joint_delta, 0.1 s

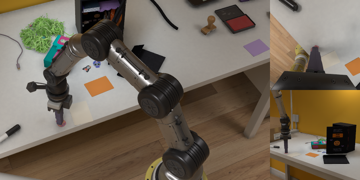R joints -25 33 29 89 0 28 157, 401 191 13, 1 0 -100, 75 -67 0, 0. Camera -418 440 1238, 53 -34 -78, -45 -89 8

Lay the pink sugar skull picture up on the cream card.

R490485514524502480554500
